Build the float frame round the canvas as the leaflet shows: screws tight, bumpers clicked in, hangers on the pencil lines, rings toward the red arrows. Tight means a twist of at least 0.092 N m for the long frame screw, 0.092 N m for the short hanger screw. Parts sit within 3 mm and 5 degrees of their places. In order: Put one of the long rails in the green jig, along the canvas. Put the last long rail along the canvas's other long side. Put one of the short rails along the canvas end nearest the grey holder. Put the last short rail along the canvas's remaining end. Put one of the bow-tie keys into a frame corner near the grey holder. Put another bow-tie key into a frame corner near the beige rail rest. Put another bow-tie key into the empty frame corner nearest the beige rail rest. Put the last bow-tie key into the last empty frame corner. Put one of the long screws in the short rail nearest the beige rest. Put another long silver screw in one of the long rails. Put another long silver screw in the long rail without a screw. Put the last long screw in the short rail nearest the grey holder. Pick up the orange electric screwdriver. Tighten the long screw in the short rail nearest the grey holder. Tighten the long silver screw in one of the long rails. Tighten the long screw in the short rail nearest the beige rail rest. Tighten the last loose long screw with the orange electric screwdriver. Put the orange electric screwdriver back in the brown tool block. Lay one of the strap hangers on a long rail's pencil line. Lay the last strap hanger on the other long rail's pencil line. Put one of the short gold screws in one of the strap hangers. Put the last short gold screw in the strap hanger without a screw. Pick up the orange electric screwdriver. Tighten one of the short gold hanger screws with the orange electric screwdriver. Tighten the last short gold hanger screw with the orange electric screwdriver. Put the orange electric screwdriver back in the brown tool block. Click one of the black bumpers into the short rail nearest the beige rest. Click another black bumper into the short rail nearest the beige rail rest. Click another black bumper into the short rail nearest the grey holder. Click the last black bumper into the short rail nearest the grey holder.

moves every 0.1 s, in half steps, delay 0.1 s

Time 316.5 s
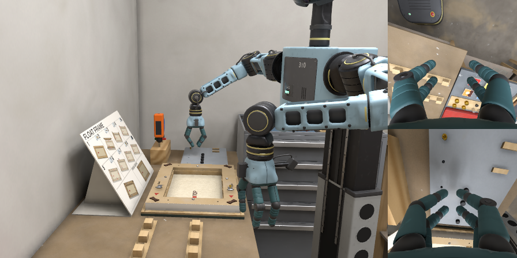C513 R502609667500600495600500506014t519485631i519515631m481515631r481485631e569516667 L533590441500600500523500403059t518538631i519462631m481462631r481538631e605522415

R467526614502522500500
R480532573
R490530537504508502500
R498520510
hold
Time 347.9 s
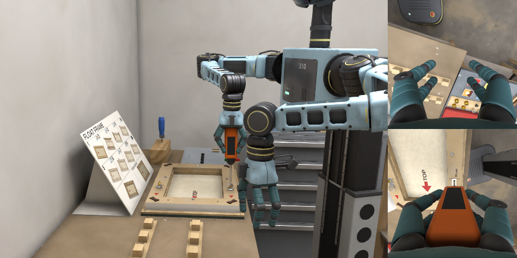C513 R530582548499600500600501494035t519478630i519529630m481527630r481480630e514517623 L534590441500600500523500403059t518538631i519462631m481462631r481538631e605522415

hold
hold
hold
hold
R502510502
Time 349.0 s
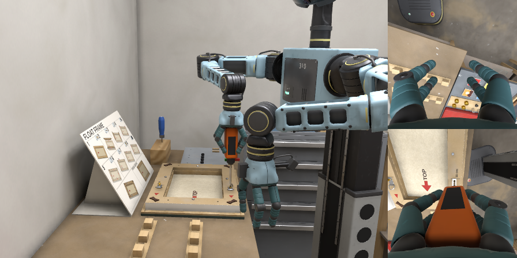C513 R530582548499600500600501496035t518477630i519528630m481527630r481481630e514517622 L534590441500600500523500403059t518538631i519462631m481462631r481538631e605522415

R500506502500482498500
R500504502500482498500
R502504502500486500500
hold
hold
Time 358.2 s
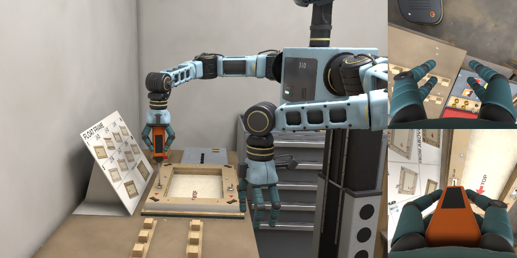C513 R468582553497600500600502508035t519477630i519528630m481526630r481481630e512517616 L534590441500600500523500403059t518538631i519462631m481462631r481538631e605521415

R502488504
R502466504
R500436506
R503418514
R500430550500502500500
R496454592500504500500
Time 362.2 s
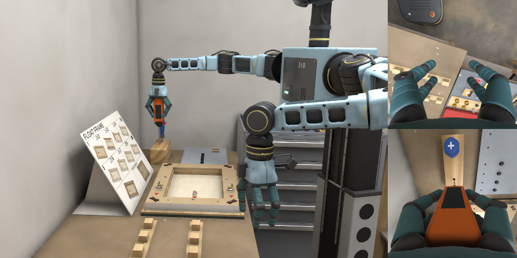C513 R460573654498600501599502490035t519477630i519528630m481527630r481481630e538515654 L533590441500600500523500403059t518538631i519462631m481462631r481538631e605521415

R502504504
R502512506
R502518506
R504522502
R504532500
R504544500
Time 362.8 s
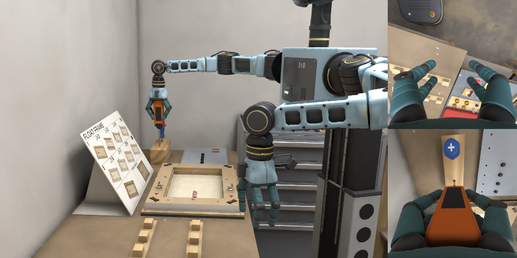C513 R460577655498600501599502490035t519477630i519528630m481527630r481481630e538516654 L533590441500600500523500403059t518538631i519462631m481462631r481538631e605521415

R504554500
R502558500
R502550498
R504540498
R504522498
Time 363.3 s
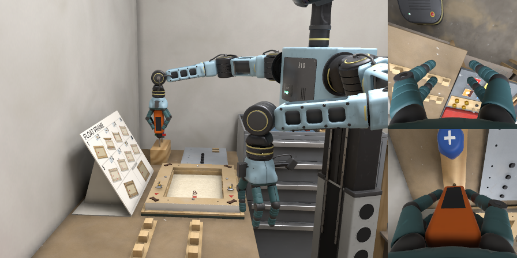C513 R460588655498600501599502490035t519477630i519528630m481527630r481481630e537519653 L533590441500600500523500403059t518538631i519462631m481462631r481538631e605521415

R504512500
hold
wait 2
R504498498t500525489i500466486m500467486r500535480
Rt500509497i500488497m500488497r500513495
Rt500499500i500501500m500501500r500499500
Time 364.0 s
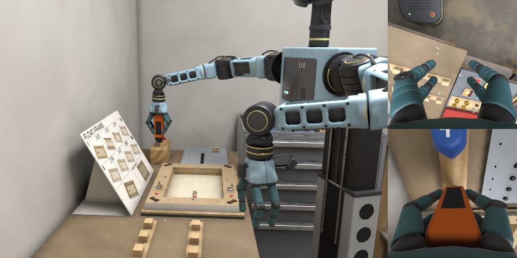C513 R460592655498600501599502490035t519477630i519529630m481527630r481480630e537520653 L533590441500600500523500403059t518538631i519462631m481462631r481538631e605521415

Rt500497500i500503500m500503500r500497500
Rt500496500i500505500m500505500r500496500
Rt500488501i500511501m500511501r500485500
Rt499487501i500512501m500513501r500482500
Rt499487501i500511501m500508501r500488500
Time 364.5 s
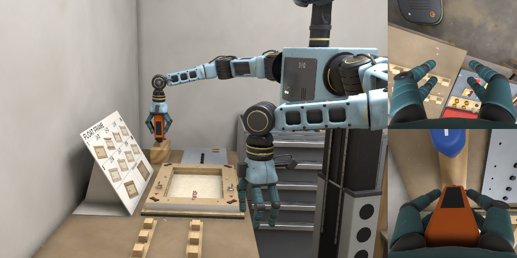C513 R460591655498600501599502490048t519471630i519534630m481532630r481473631e537520653 L533590441500600500523500403059t518538631i519462631m481462631r481538631e605521415

Rt499492500i500508500m500503500r500496500
Rt500497500i500503500m500499500
Rt500508500i500489500m500490500r500510500
Rt500510500i500487500
hold
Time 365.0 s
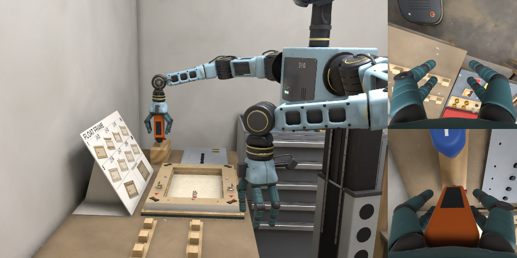C513 R460591655498600501599502490062t518462631i519540631m481536631r481466631e536520653 L533590441500600500523500403059t518538631i519462631m481462631r481538631e605521415

Rt500507499i500491499m500492499r500508499
Rt500507499i500492499m500492499r500508499
Rt500507499i500493499m500493499r500508499
Rt500507499i500492499m500491498r500508498
Rt500507499i500490498m500490498r500509498
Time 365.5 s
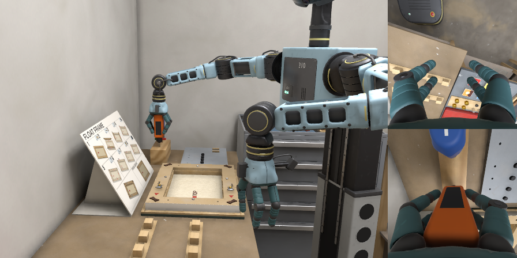C513 R460591655498600501599502490040t518473630i519530630m481528631r481476630e536520653 L533590441500600500523500403059t518538631i519462631m481462631r481538631e605521415

Rt500502500i500495499m500494499r500504499
Rt500500501i500497500m500497500r500501500
R502488500i500498500m500498500
R502468500t500501500i500499500m500499500r500501500
R502444500t500499499i500502500m500502500r500498500
R502422500t500496499i500504500m500505500r500496500
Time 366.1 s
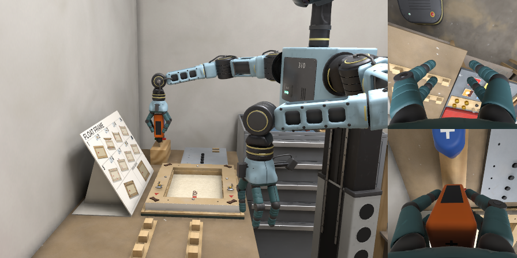C513 R460589655498600501599502490040t518474631i519530631m481527631r481477630e537519653 L533590441500600500523500403059t518538631i519462631m481462631r481538631e605521415

R502410500t500489500i500511500m500511500r500487500
R502404500t500487500i500511500m500512500r500485500
R502414500t500490501i500507500r500487501e500474500 Le498504500
R502432500i500503500
R502456500
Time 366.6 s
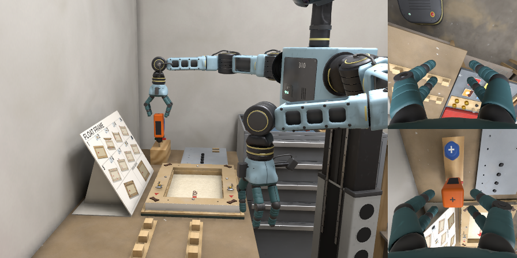C513 R460569655497600501599503490065t518459631i519540631m481540631r481461631e538514654 L533590441500600500523500403059t518538631i519462631m481462631r481538631e605522415

R502478500
hold
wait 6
Rt500499500i500502500m500502500r500498500
Rt500493501i500508501m500508501r500492501
Rt500484501i500517501m500517501r500483501
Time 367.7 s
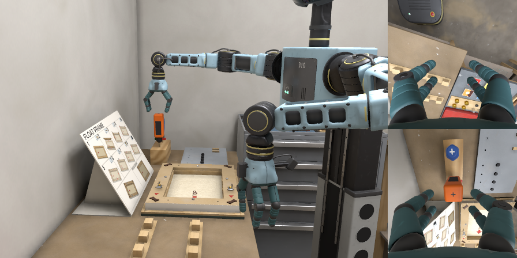C513 R460567655498600501599502490069t518457632i519543631m481543631r481457632e538513654 L533590441500600500523500403059t518538631i519462631m481462631r481538631e605522415

Rt500479500i500522500m500522500r500478500
Rt500482499i500518499m500518499r500481499
Ri500511499m500511499
hold
hold
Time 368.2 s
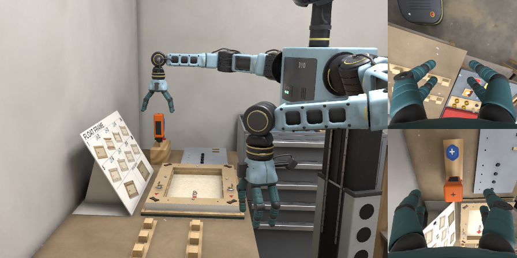C513 R460567655498600501599502490112t518434631i519565631m481565631r481434631e538513654 L533590441500600500523500403059t518538631i519462631m481462631r481538631e605522415

hold
R518498499t501512500i500488500m500488500r500512500
R534498500
R554498503t500510499i500489499m500489499r500510499
R566500505500500498500t500510499i500490499m500490499r500509499
R574504500t500511499i500489499m500489499r500510500
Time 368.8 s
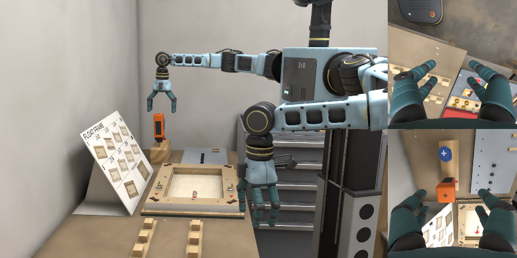C513 R466567656497600501599503490091t519446631i519554631m481554631r481445631e543513657 L533590441500600500523500403059t518538631i519462631m481462631r481538631e605522415

R574512496498500496500t500512493i500488493m500488493r500511497
R568524489498498496500t500514486i500487487m500486487r500511491
R559536483t500516483i500483483m500483483r500514485
R551546475t500513487i500486486m500486486r500515484
R547552472t500509491i500490490m500490490r500513487
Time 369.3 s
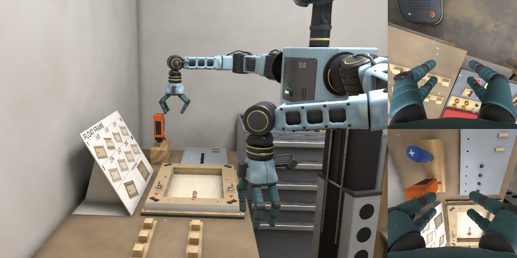C513 R480571654499600501600501491047t519469616i519533618m481532618r481463621e555515663 L534590441500600500523500403059t518538631i519462631m481462631r481538631e605522415

R543556470t500508495i500492493m500492493r500509490
R541556470498498500500t500504497i500493496m500493496r500508494
R539556470t500503499i500498498m500498498r500507497
R539554470t500502500i500496499m500497499r500503499
R541556470t500501500i500498499r500501499
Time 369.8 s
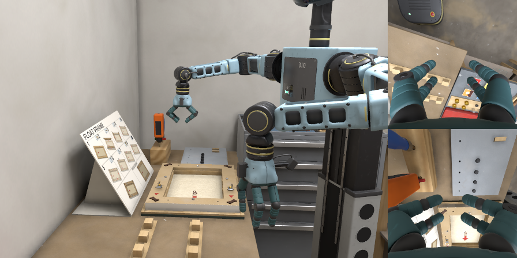C513 R488583647499600501600501491028t519478609i519523609m481522609r481478609e562516665 L533590441500600500523500403059t518538631i519462631m481462631r481538631e605522415

R539554470498498500500t500504498i500493497m500493497r500505497
R539556470t500502499i500498499m500498499r500503499
R539554470t500504498i500495497m500495497r500507497
R539556470t500499501i500502501m500502501r500499501
R539554470498498500500i500502502m500502502
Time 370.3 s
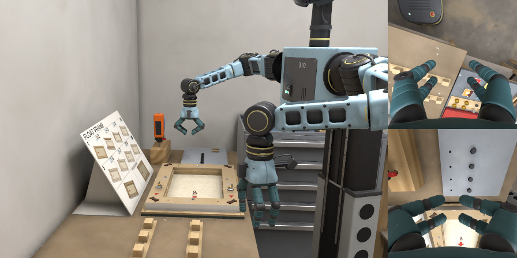C513 R496596641499600500600501492019t519482607i519517607m481517607r481483607e565517666 L533590441500600500523500403059t518538631i519462631m481462631r481538631e605522415

R539556470r500497502
R539554470
R541556470
R539554470498500500500
R535552472
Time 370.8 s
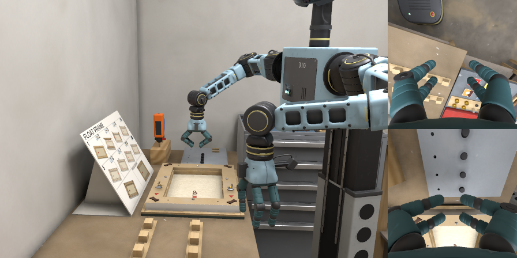C513 R504608634499600499600501493023t519480609i519520609m481520609r481480609e565517666 L533590441500600500523500403059t518538631i519462631m481462631r481538631e605522415

R529550479498498500500
R523548485
R515542489
R510532494
R504520498
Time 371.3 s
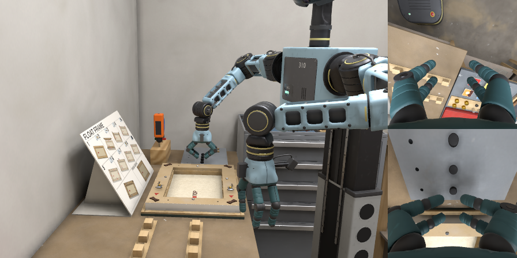C513 R509619630500600499600500494023t519480609i519520609m481520609r481480609e562518665 L533590441500600500523500403059t518538631i519462631m481462631r481538631e605522415

R502510500
hold
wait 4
R502500502
hold
hold
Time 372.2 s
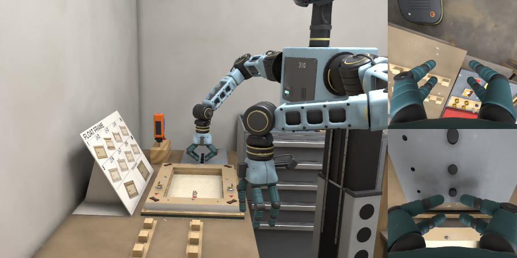C513 R509621630499600498600501494023t519480609i519520609m481520609r481480609e560519665 L533590441500600500523500403059t518538631i519462631m481462631r481538631e605522415

hold
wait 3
R502508498
R502516496
R502522498500502498500
R502522500
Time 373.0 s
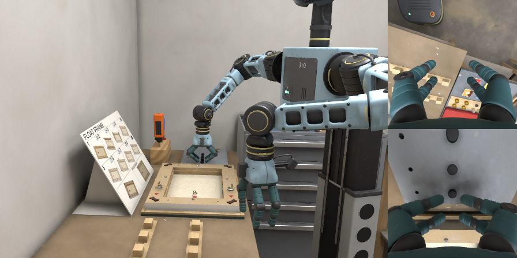C513 R509623630499600498600500494023t519480609i519520609m481520609r481480609e559520664 L534590441500600500523500403059t518538631i519462631m481462631r481538631e605522415

R502516500
R502510500
R502504500
hold
hold
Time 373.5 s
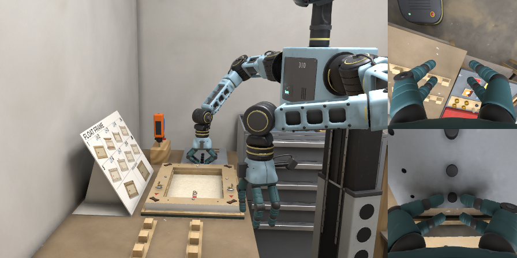C513 R509626630500600498600500493023t519480609i519520609m481520609r481480609e557521664 L534590441500600500523500403059t518538631i519462631m481462631r481538631e605522415

hold
hold
R500500500
hold
hold
R502500500
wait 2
Rt500505500i500495500m500495500r500505500
hold
Rt500505500i500495500m500495500r500505500
Rt500505500i500495500m500495500r500505500
Rt500505500i500495500m500495500r500505500
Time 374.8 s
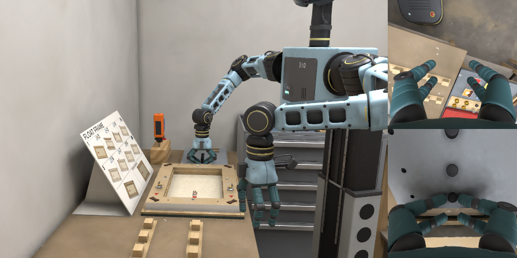C513 R509626630500600498600500493013t519485609i519515609m481515609r481485609e557521664 L533590441500600500523500403059t518538631i519462631m481462631r481538631e605522415

Rt500499500i500501500m500495500r500505500
Ri500501500m500495500r500505500
Rm500495500r500505500
Rm500495500r500505500
Ri500499500m500500499r500500499
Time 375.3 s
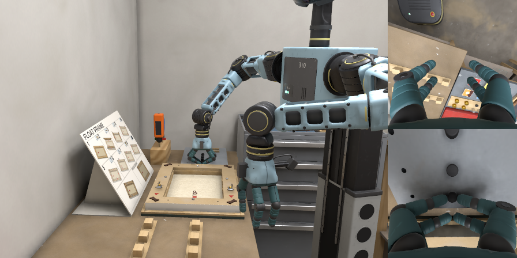C513 R509626630500600498600500493013t519485609i519515609m481508609r481492609e557521664 L533590441500600500523500403059t518538631i519462631m481462631r481538631e605522415

Rt500502499i500497498m500498498r500501498
Rt500503498i500495497m500497497r500502497
Rr500503498
R502500500t500502499i500497499m500498499r500502499
hold
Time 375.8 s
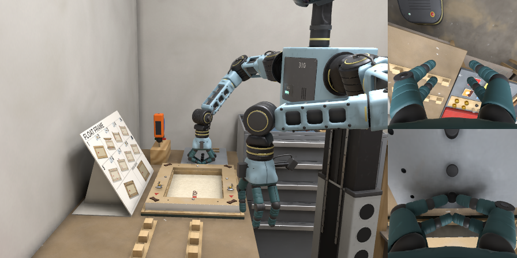C513 R509626630500600498600500493010t519486608i519513608m481506608r481493608e557521664 L533590441500600500523500403059t518538631i519462631m481462631r481538631e605522415

hold
Rr500502499
Rm500498498
Rt500502499i500497498
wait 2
R502476500
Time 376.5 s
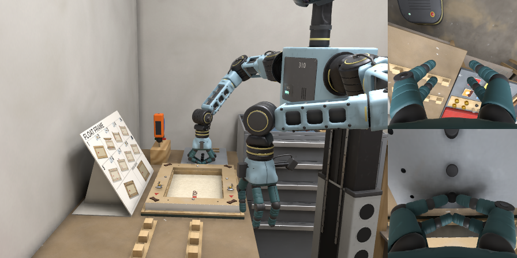C513 R509626630500600498600500493010t519486608i519513608m481506608r481493608e557521664 L533590441500600500523500403059t518538631i519462631m481462631r481538631e605522415

R500454494
R492432468
R485430433
R475448395
R466474368500498500500
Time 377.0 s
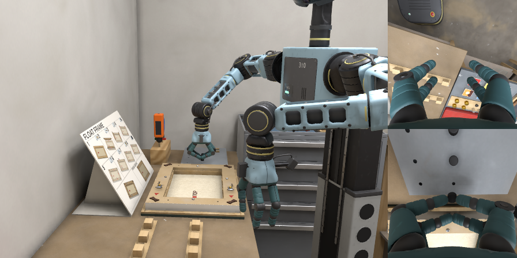C513 R508617625500600498600500493010t519486608i519513608m481506608r481493608e559519664 L534590441500600500523500403059t518538631i519462631m481462631r481538631e605522415

R463492354
R461498350
R463498350e388528417
R465498350e393524407
R465498348500500502500e401522397
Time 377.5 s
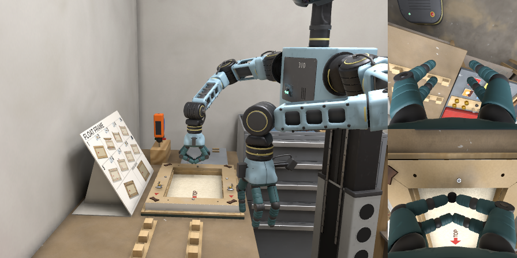C513 R499614592500600499600499494010t519486608i519513608m481506608r481493608e533526649 L533590441500600500523500403059t518538631i519462631m481462631r481538631e605522415

R463498350e412528386
R463500350e422524378
R463500350
R463498350
R463498350
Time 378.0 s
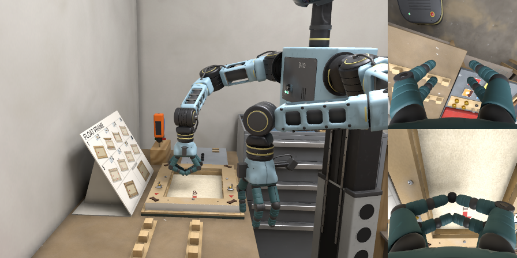C513 R491614562500600500600500494010t519486608i519513608m481506608r481493608e519530628 L533590441500600500523500403059t518538631i519462631m481462631r481538631e605522415

R463498352
R463500352
R463502356
R465504364
R475510401
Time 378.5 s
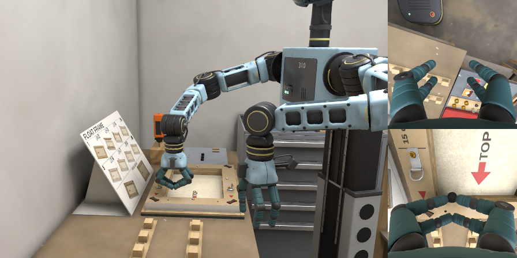C513 R482614529501600500600499494010t519486608i519513608m481506608r481493608e513535596 L533590441500600500523500403059t518538631i519462631m481462631r481538631e605522415

R485516443500500504500
R493514480
hold
hold
R500500504
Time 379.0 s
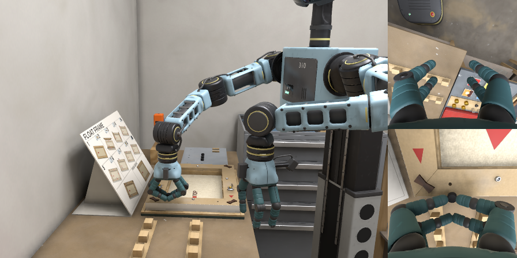C513 R479616516500600500600500494010t519486608i519513608m481506608r481493608e517537578 L534590441500600500523500403059t518538631i519462631m481462631r481538631e605522415

hold
hold
hold
hold
hold
hold
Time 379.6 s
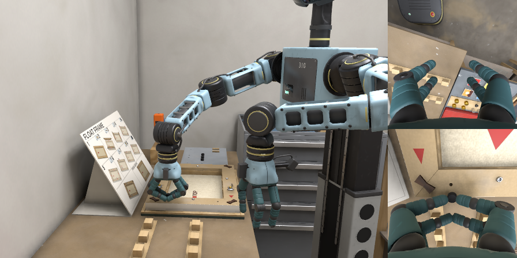C513 R478617516499600500600501494010t519486608i519513608m481506608r481493608e517537578 L534590441500600500523500403059t518538631i519462631m481462631r481538631e605522415

hold
R502498506
hold
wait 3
R503504512
R501508520
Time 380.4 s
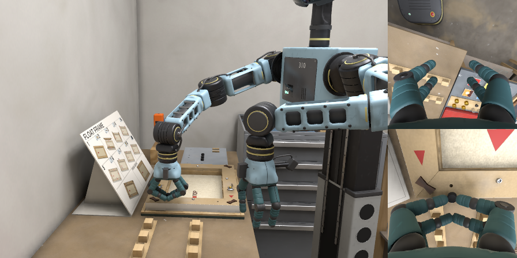C513 R478616516499600500600501494010t519486608i519513608m481506608r481493608e517537578 L534590441500600500523500403059t518538631i519462631m481462631r481538631e605522415

R501514522
R499514518
R501512512
R500508506
hold
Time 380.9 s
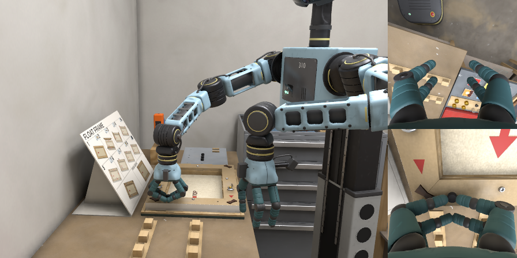C513 R478619519500600500600500494010t519486608i519513608m481506608r481493608e517538581 L533590441500600500523500403059t518538631i519462631m481462631r481538631e605522415

hold
hold
R502500502t500503499i500496498m500497498r500503498
R502502504t500504498i500495497m500496497r500505497
R502506502
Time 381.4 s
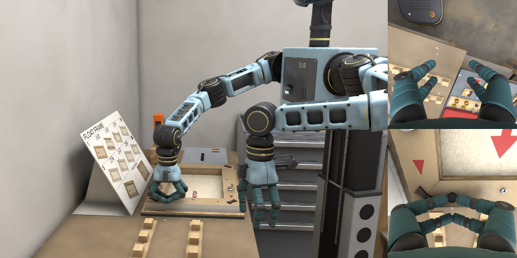C513 R478620519500600500600500494010t519487608i519513608m481506608r481493608e517539581 L534590441500600500523500403059t518538631i519462631m481462631r481538631e605522415

R502506502i500494497m500495497
R502506502
hold
R502502504
hold
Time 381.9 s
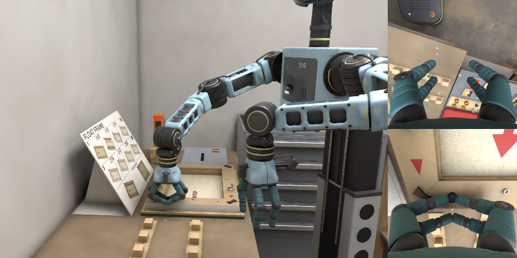C513 R478621519499600500600501494009t519487608i519513608m481506608r481494608e517539580 L534590441500600500523500403059t518538631i519462631m481462631r481538631e605522415

hold
R502494504t500503499i500496498m500497498r500503498
R502486508t500501499i500499499m500499499r500501499
R507462526t500499500i500501500m500501500r500499500
R515442553t500497500i500503500m500503500r500497500
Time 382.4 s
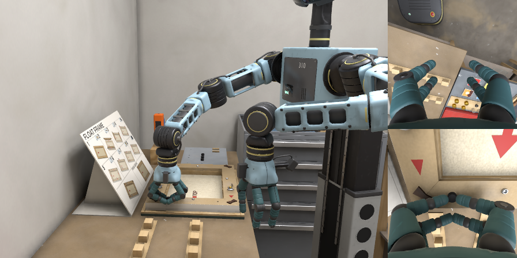C513 R478620519500600500600501494009t519487608i519513608m481506608r481494608e517539580 L533590441500600500523500403059t518538631i519462631m481462631r481538631e605522415

R525450595t500492500i500508500m500512500r500488500
R534472628498498498500t500494501i500506501m500512501r500488501
R539492650
R542500656
R542502658i500501500m500502500
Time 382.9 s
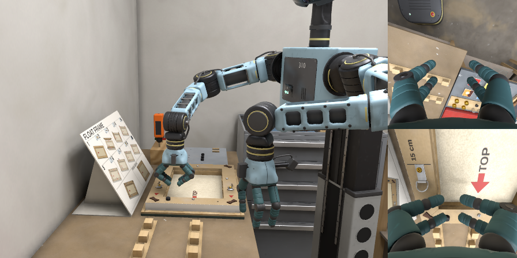C513 R484613542498600499600502494022t519480609i519519609m481518609r481482609e513533606 L533590441500600500523500403059t518538631i519462631m481462631r481538631e605522415

R544502658r500499500e545478638
R544500658m500501500e556474631
R542502658e568472625
R542502658e578474614
R542502658500500496500
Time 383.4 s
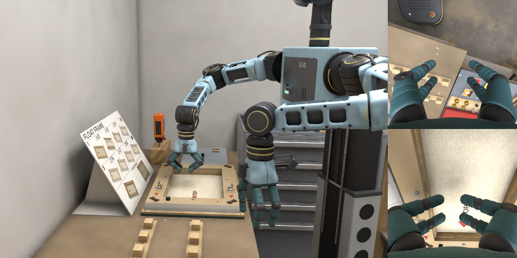C513 R493613575499600499600501494023t519480609i519520609m481520609r481480609e523529637 L534590441500600500523500403059t518538631i519462631m481462631r481538631e605522415

R542502656
R544502656
R542502656
R542502656500502500500
R542502656
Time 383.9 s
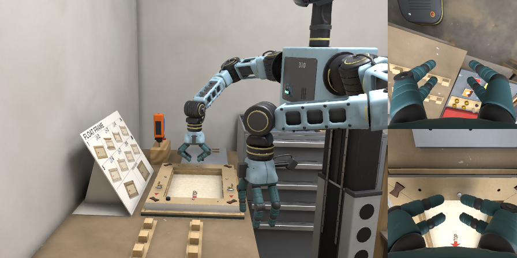C513 R501614609500600498600500494023t519480609i519520609m481520609r481480609e545523658 L534590441500600500523500403059t518538631i519462631m481462631r481538631e605522415

R541504652500500500500
R537518634
R529534609
R517540569
R510536534
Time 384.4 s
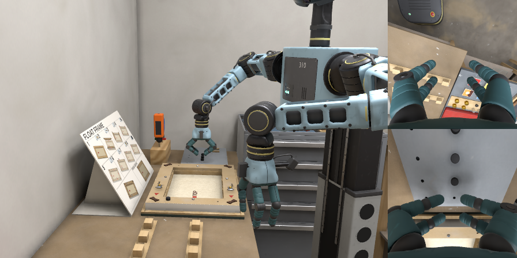C513 R509618638500600497600500494023t519480609i519520609m481520609r481480609e564517666 L534590441500600500523500403059t518538631i519462631m481462631r481538631e605522415

R504522510
hold
hold
hold
hold
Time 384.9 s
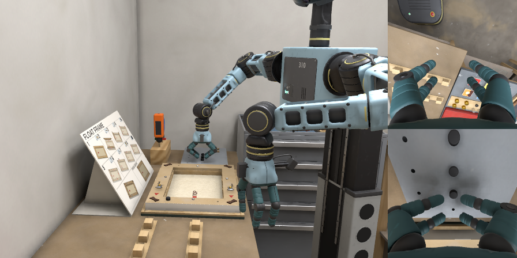C513 R510621641500600498600500494023t519480609i519520609m481520609r481480609e564517666 L533590441500600500523500403059t518538631i519462631m481462631r481538631e605522415

hold
hold
R500500498
R500500496
hold
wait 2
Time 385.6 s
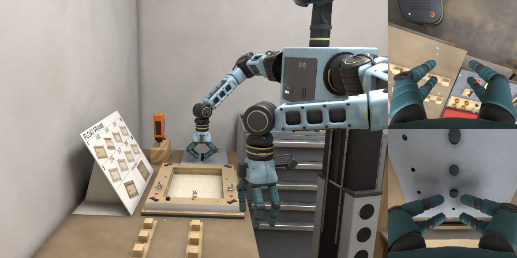C513 R509622640500600498600500494023t519480609i519520609m481520609r481480609e563518666 L533590441500600500523500403059t518538631i519462631m481462631r481538631e605522415

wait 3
R506506498500502500500
R508514498
R508520498
R504520500
R502514500
R502508500
